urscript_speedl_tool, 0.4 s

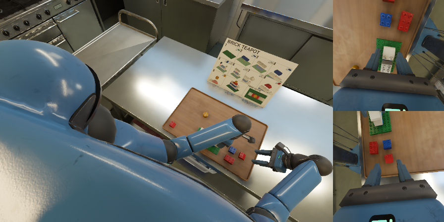R 452 761 168, -50 81 31, 53 0 85, 46. L 291 757 247, 0 100 1, -57 0 -82, 46. Base. Camera 1696, 0 87 49, 100 0 0

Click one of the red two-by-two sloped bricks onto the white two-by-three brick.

speedl(in_tool([0.040, 0.001, 0.085, 0.00, 0.00, 0.00]), a=5) # right
rq_move(131) # right
speedl(in_tool([-0.114, 0.009, -0.068, 0.26, -0.19, 1.29]), a=5) # left
rq_move(131) # left
set_base([0.000, 0.000, 0.000])
